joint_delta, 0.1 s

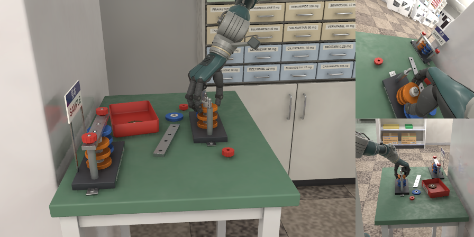R joints 74 38 -107 108 38 -43 53, 488 1 79, -1 -1 -100, 76 65 -1, 53, tips 15 10 124, 24 78 125, 6 78 126, -10 42 56, -22 42 51. Torso joints 825. Camera 451 920 406, 12 -92 -37, -99 -12 -3

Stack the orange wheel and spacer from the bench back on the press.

R512504501510516497491507t500495500i500505500m500506500r500500501l500500501
